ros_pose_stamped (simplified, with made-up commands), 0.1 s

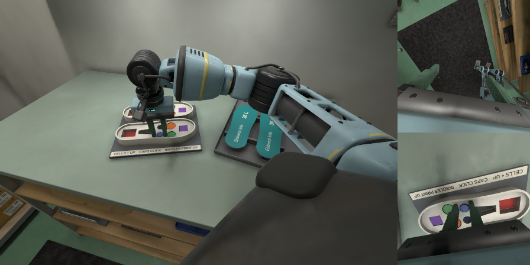R 564 -220 48, 0 0 -100, 58 82 0, 24. L 359 480 320, 0 0 -100, 0 -100 0, 110. Base. Head -41 44. Camera 186 -55 424, 54 -48 -69, -66 -75 0
right_pose: {position: {x: 0.5643, y: -0.2198, z: 0.0481}, orientation: {x: -0.303, y: -0.953, z: 0.000, w: 0.002}}
right_gripper: {position: 0.0238}
left_pose: {position: {x: 0.3586, y: 0.4801, z: 0.3200}, orientation: {x: -1.000, y: -0.001, z: -0.001, w: 0.000}}
left_gripper: {position: 0.1100}
base: {forward: 0.0000, left: 0.0000, turn_left: 0.000}
head: {pan: -0.724, tilt: 0.762}

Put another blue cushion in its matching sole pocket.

right_gripper: {position: 0.0350}
base: {forward: -0.0001, left: 0.0000, turn_left: 0.000}
